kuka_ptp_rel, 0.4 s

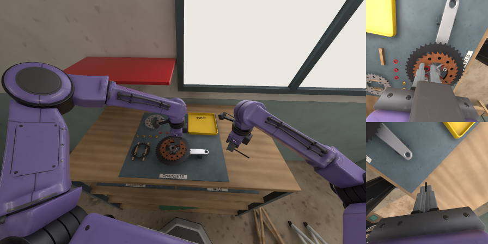R joints 79 41 108 108 -48 -129 -131, 470 -129 124, 0 0 -100, 89 -45 0, 4. L joints 131 26 43 106 -38 -69 -5, 477 122 92, 1 0 -100, -99 -17 -1, 15. Torso joints 731. Base. Head 13 46. Camera 128 18 598, 68 15 -72, 22 -98 0

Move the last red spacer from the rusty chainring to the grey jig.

R: PTP_REL {A1 0.14, A2 0.02, A3 -0.02, A4 0.07, A5 0.16, A6 -0.06, A7 0.11}
R: GRIP(0.0)
L: PTP_REL {A1 -9.00, A2 -3.92, A3 1.64, A4 -18.59, A5 3.53, A6 -5.14, A7 -8.62}
L: GRIP(0.1)
